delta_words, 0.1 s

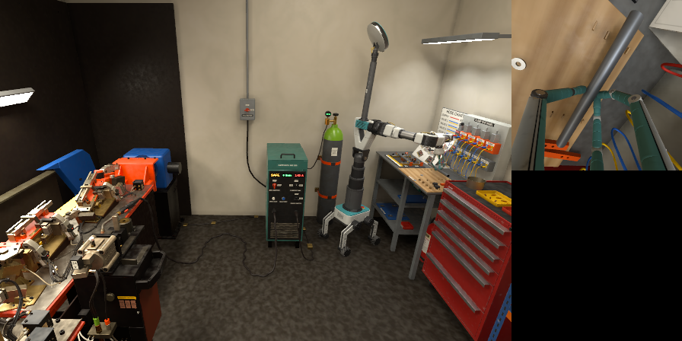R 1625 914 2396, 26 97 0, 97 -26 -2, 13, tips 0 -29 198, 4 3 199, -4 3 199. Base. Camera 1830, 0 36 93, 100 0 0

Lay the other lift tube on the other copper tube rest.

R left 54 up 34 away 10 tipleft 1 open 13t500521495i474484486m525485486
